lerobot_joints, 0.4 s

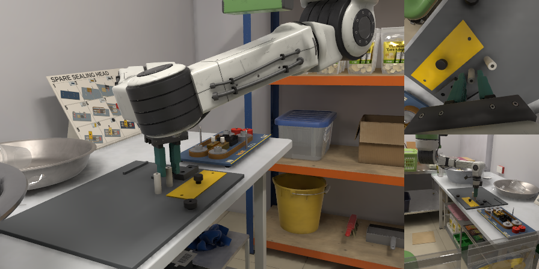R joints -64 75 94 114 -75 -93 -22, 709 31 53, 0 0 -100, 49 87 0, 28. Torso joints 317. Base. Camera 206 779 348, 46 -86 -23, -88 -47 -4
{"j1.pos": -63.6, "j2.pos": 75.3, "j3.pos": 93.7, "j4.pos": 114.4, "j5.pos": -75.0, "j6.pos": -92.7, "j7.pos": -21.9, "grip.pos": 29, "t1.pos": 316.5, "forward.pos": 0.0, "left.pos": 0.0, "turn_left.pos": 0.0}

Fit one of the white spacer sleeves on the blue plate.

{"j1.pos": -63.5, "j2.pos": 75.3, "j3.pos": 93.7, "j4.pos": 114.4, "j5.pos": -75.0, "j6.pos": -92.7, "j7.pos": -21.9, "grip.pos": 8, "t1.pos": 316.5, "forward.pos": 0.0, "left.pos": 0.0, "turn_left.pos": 0.0}
